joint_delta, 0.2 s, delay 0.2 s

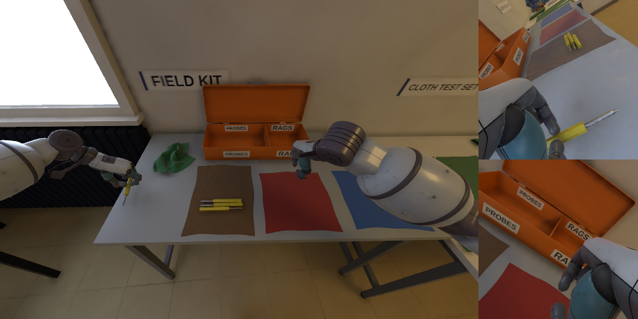R joints 60 54 -43 129 37 -87 54, 625 -216 963, 0 0 -100, 100 2 0, 10, tips 24 36 133, 26 79 135, 9 54 92. L joints 78 73 -72 89 118 -61 -76, 632 462 858, -1 0 -100, -23 97 0, 1, tips 24 -42 133, 27 -72 135, 9 -55 81. Torso joints 481. Base. Head 0 45. Camera 196 0 1447, 71 0 -71, 0 -100 0

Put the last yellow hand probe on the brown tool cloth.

R500500500500500500500500t500500500i500500500m500500500 L501508500530484522545499t501498499i501503498m500500500 B500500500
